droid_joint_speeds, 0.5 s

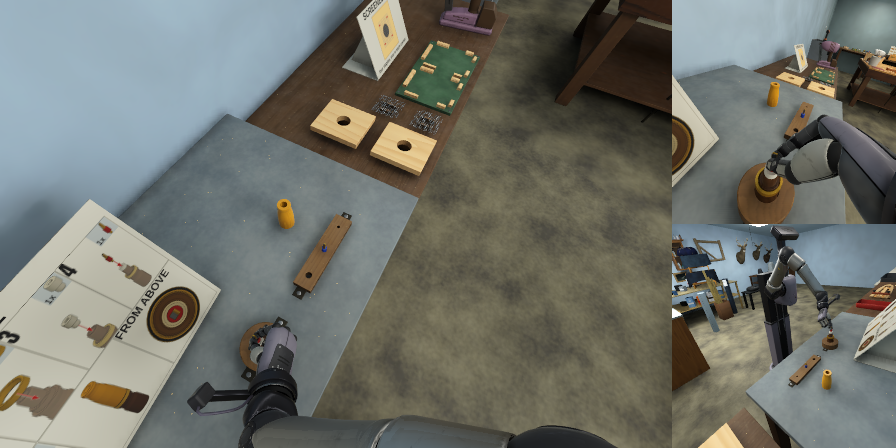R joints 144 6 14 112 86 52 4, 546 -201 116, 59 0 -81, 0 -100 0, 0, tips 13 33 104, 14 44 106, 5 36 56, -8 34 50. Torso joints 770. Base. Camera 401 -162 689, 21 -45 -87, -88 -48 4

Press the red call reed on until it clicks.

[0.02, 0.01, 0.00, 0.00, 0.01, 0.00, -0.02, 1.00, 0.000, 0.000, 0.000, 0.000, 0.000, 0.000, 0.000, 0.002, -0.002, 0.000, 0.001, -0.002, -0.001, 0.000, 0.000, 0.000]
